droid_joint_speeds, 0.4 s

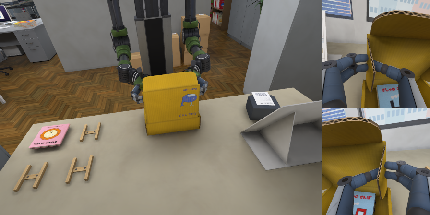R joints -5 -7 95 83 -44 12, 622 -91 188, 98 14 -17, 14 -99 -3, 3, tips 0 4 125, 12 24 130, -12 24 130. L joints -3 -7 95 82 -47 12, 624 97 188, 97 -16 -17, -16 -99 2, 3, tips 0 -4 125, 12 -24 130, -12 -23 130. Torso joints 685. Base. Camera 1224 -75 595, -79 4 -61, 12 99 -8

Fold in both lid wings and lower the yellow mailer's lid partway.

[0.02, -0.12, -0.01, 0.18, -0.02, -0.27, 1.00, 0.000, 0.004, -0.001, 0.000, 0.000, 0.000, 0.000, -0.004, 0.000, 0.04, -0.11, 0.01, 0.16, -0.05, -0.21, 1.00, 0.000, 0.000, 0.000, 0.000, 0.000, 0.000, 0.000, 0.002, 0.000, 0.000, 0.000, 0.000, 0.000]
